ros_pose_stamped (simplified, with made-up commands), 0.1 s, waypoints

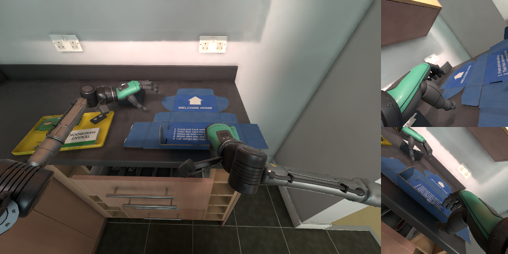R 418 -52 81, 37 2 -93, 92 16 37, 44, tips 15 17 124, 21 76 125, 4 77 125, -12 77 122, -27 79 109. L 662 196 82, 35 -56 -75, -41 63 -66, 80, tips 15 1 125, 21 -94 126, 4 -94 125, -13 -95 122, -27 -92 108. Base. Head 2 40. Camera 113 3 455, 72 3 -69, 4 -100 0
right_pose: {position: {x: 0.4180, y: -0.0516, z: 0.0808}, orientation: {x: 0.634, y: 0.750, z: 0.127, w: 0.138}}
right_gripper: {position: 0.0442}
right_thumb: {thumb_x: 0.0151, thumb_y: 0.0170, thumb_z: 0.1244}
right_index: {index_x: 0.0210, index_y: 0.0757, index_z: 0.1249}
right_middle: {middle_x: 0.0040, middle_y: 0.0767, middle_z: 0.1254}
right_ring: {ring_x: -0.0124, ring_y: 0.0767, ring_z: 0.1218}
right_little: {little_x: -0.0275, little_y: 0.0791, little_z: 0.1090}
left_pose: {position: {x: 0.6622, y: 0.1961, z: 0.0822}, orientation: {x: -0.266, y: 0.897, z: -0.340, w: 0.096}}
left_gripper: {position: 0.0799}
left_thumb: {thumb_x: 0.0153, thumb_y: 0.0006, thumb_z: 0.1249}
left_index: {index_x: 0.0209, index_y: -0.0945, index_z: 0.1256}
left_middle: {middle_x: 0.0040, middle_y: -0.0943, middle_z: 0.1253}
left_ring: {ring_x: -0.0125, ring_y: -0.0946, ring_z: 0.1217}
left_little: {little_x: -0.0269, little_y: -0.0921, little_z: 0.1081}
base: {forward: 0.0000, left: 0.0000, turn_left: 0.000}
head: {pan: 0.037, tilt: 0.702}

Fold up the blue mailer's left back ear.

right_pose: {position: {x: 0.4227, y: -0.0509, z: 0.0729}, orientation: {x: 0.632, y: 0.752, z: 0.126, w: 0.137}}
right_gripper: {position: 0.0354}
right_thumb: {thumb_x: 0.0151, thumb_y: 0.0220, thumb_z: 0.1244}
right_index: {index_x: 0.0210, index_y: 0.0717, index_z: 0.1259}
right_middle: {middle_x: 0.0040, middle_y: 0.0717, middle_z: 0.1254}
right_ring: {ring_x: -0.0124, ring_y: 0.0717, ring_z: 0.1218}
right_little: {little_x: -0.0275, little_y: 0.0731, little_z: 0.1090}
left_pose: {position: {x: 0.6631, y: 0.1958, z: 0.0826}, orientation: {x: -0.266, y: 0.897, z: -0.339, w: 0.095}}
left_gripper: {position: 0.0797}
left_thumb: {thumb_x: 0.0154, thumb_y: 0.0005, thumb_z: 0.1249}
left_index: {index_x: 0.0209, index_y: -0.0947, index_z: 0.1256}
left_middle: {middle_x: 0.0040, middle_y: -0.0945, middle_z: 0.1253}
left_ring: {ring_x: -0.0125, ring_y: -0.0940, ring_z: 0.1216}
left_little: {little_x: -0.0277, little_y: -0.0954, little_z: 0.1068}
base: {forward: -0.0003, left: 0.0001, turn_left: 0.001}
head: {pan: 0.036, tilt: 0.701}
